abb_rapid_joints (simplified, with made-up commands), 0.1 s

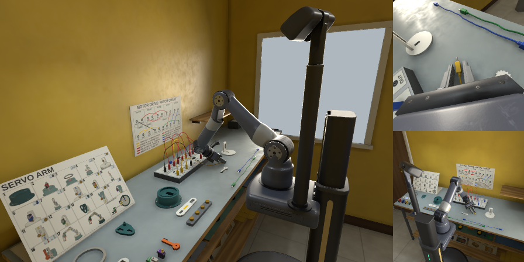R joints 7 59 86 -50 71 -34, 433 -212 15, -40 -68 -61, -86 51 0, 22. Torso joints 525. Base. Camera -105 1036 606, 49 -83 -27, -87 -50 -3
MoveAbsJ [7.4,59.1,85.6,-50.3,71.4,-34.0], v10, fine, tool0;
g_MoveTo 22.3;
Set_torso [525.1];
Set_base [0.0,0.0,0.0];

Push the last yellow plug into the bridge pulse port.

MoveAbsJ [7.7,59.2,85.3,-50.2,70.9,-34.3], v20, fine, tool0;
g_MoveTo 0.1;
Set_base [0.0,0.1,0.0];
